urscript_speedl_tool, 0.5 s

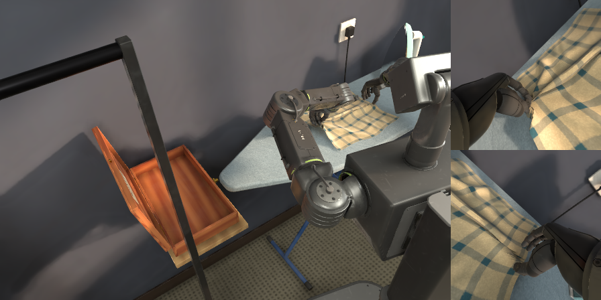R 512 841 1175, 0 100 0, -47 0 88, 33, tips 13 16 105, 18 62 106, 3 62 105, -11 63 102, -23 64 92. L 287 840 1054, 0 100 0, 47 0 -88, 0, tips 14 -44 100, 18 -51 104, 4 -34 103, -11 -41 102, -23 -42 92. Base. Camera 880, -7 67 74, 99 11 0

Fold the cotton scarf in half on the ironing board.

speedl(in_tool([-0.001, 0.008, 0.002, 0.00, 0.00, 0.00]), a=5) # right
rq_move(151) # right
set_thumb([0.000, 0.000, 0.000]) # right
set_index([0.000, 0.000, 0.000]) # right
set_middle([0.000, 0.000, 0.000]) # right
set_ring([0.000, 0.000, 0.000]) # right
set_little([0.000, 0.000, 0.000]) # right
speedl(in_tool([0.000, 0.000, 0.000, 0.00, 0.00, 0.00]), a=5) # left
rq_move(255) # left
set_thumb([0.000, 0.000, 0.000]) # left
set_index([0.000, 0.000, 0.000]) # left
set_middle([0.000, 0.000, 0.000]) # left
set_ring([0.000, 0.000, 0.000]) # left
set_little([0.000, 0.000, 0.000]) # left
set_base([0.000, 0.000, 0.000])
